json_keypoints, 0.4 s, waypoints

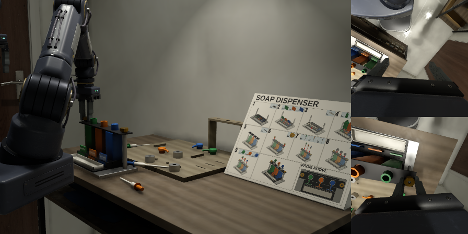R 525 -6 935, 0 0 -100, 20 98 0, 27. L 311 231 1123, 0 0 -100, 0 100 0, 110. Base. Camera -790 -903 1192, 92 37 -16, 37 -93 0
{"right": {"points": [525.2, -6.5, 1054.5, 520.8, -29.1, 934.4, 530.1, 16.9, 934.6]}, "left": {"points": [311.5, 231.2, 1243.2, 311.3, 296.2, 1123.2, 311.3, 166.2, 1123.2]}, "base": [0.0, 0.0, 0.000]}

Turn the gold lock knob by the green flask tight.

{"right": {"points": [524.2, -6.2, 1054.7, 506.4, -15.8, 934.7, 542.6, 3.5, 934.8]}, "left": {"points": [311.3, 231.0, 1243.2, 311.2, 296.1, 1123.3, 311.2, 166.1, 1123.2]}, "base": [0.1, -0.1, 0.001]}
